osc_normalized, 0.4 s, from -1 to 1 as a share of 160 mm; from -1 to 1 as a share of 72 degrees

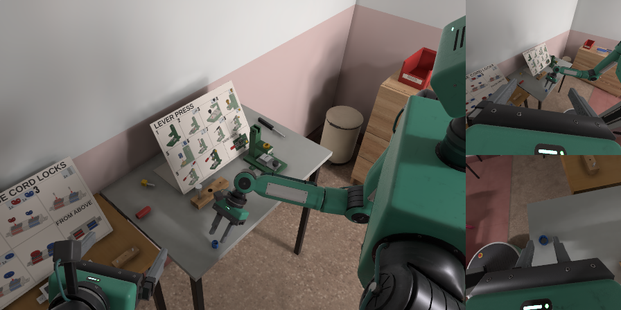R 553 -80 47, 19 61 -77, 95 -30 -1, 40. L 500 330 570, 26 -88 -39, -97 -24 -10, 110. Base. Camera 207 560 1081, 31 -67 -68, -91 -42 1

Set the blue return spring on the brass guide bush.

[0.021, 0.081, -0.125, 0.000, 0.000, 0.000, 0.27, 0.000, 0.000, 0.000, 0.000, 0.000, 0.000, -1.00, 0.000, 0.000, 0.000]
